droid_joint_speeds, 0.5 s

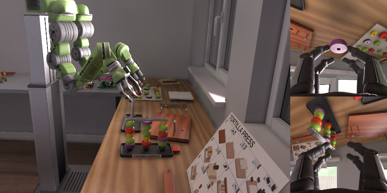R joints 38 -22 61 97 151 123 31, 475 -430 247, 59 -16 -79, 26 96 0, 44, tips 18 -30 147, 18 30 147, -18 30 146, -18 -30 147. L joints -33 -10 40 103 97 143 72, 488 64 195, 49 19 -85, -35 94 1, 41, tips 19 28 146, 18 -29 147, -18 -19 145, -18 19 145. Torso joints 733. Base. Camera 537 -1549 585, -1 96 -29, 100 2 2

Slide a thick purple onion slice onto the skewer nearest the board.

[0.00, 0.00, 0.00, 0.00, 0.00, 0.00, 0.00, 0.65, 0.000, 0.000, 0.000, 0.000, 0.000, 0.000, 0.000, 0.000, 0.000, 0.000, 0.000, 0.000, -0.55, 0.38, 0.06, -0.45, -0.26, 0.18, 0.02, 0.79, 0.000, 0.000, 0.000, 0.000, 0.000, 0.000, 0.000, 0.000, 0.000, 0.000, 0.000, 0.000, 0.000, 0.000, 0.000, 0.000]
